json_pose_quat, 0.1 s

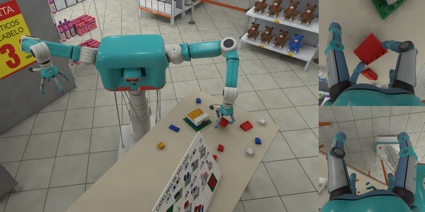R 327 -393 326, 0 0 -100, -70 71 0, 126, tips 0 -73 123, 72 0 123, 0 72 123, -72 0 123. L 376 548 50, 0 1 -100, -75 -66 -1, 57, tips 0 37 120, 81 0 120, 0 -34 115, -80 0 119. Base. Camera 1345 169 1137, -71 -1 -70, 2 100 -3
{"right": {"position": [0.327, -0.393, 0.326], "rotation": [0.000, 0.380, -0.925, -0.002], "gripper": 0.126, "thumb": [0.000, -0.073, 0.123], "index": [0.072, 0.000, 0.123], "middle": [0.000, 0.072, 0.123], "ring": [-0.072, 0.000, 0.123]}, "left": {"position": [0.376, 0.548, 0.050], "rotation": [0.005, -0.912, 0.411, 0.000], "gripper": 0.057, "thumb": [0.000, 0.037, 0.120], "index": [0.081, 0.000, 0.120], "middle": [0.000, -0.034, 0.115], "ring": [-0.080, 0.000, 0.119]}, "base": [0.000, 0.000, 0.000]}

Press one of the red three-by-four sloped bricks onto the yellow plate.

{"left": {"position": [0.371, 0.529, 0.094], "rotation": [0.005, -0.910, 0.415, 0.000], "gripper": 0.042, "thumb": [0.000, 0.026, 0.117], "index": [0.080, 0.000, 0.120], "middle": [0.000, -0.019, 0.109], "ring": [-0.077, 0.000, 0.121]}}
